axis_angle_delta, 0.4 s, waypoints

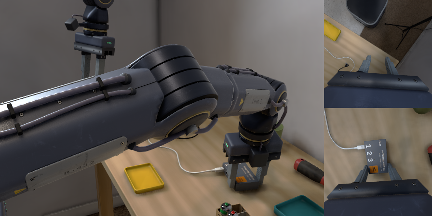R 657 30 20, 4 16 -99, 96 -27 0, 55. L 422 429 172, -18 -9 -98, -46 89 0, 42. Camera 210 -504 485, 38 84 -39, 91 -42 -1

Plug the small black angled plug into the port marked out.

right position: -2.5 2.2 0.1; rotation: -0.04 0.01 1.00 15.8; gripper: 4.5
left position: 9.9 -6.2 -5.5; rotation: -0.25 0.30 0.92 20.3
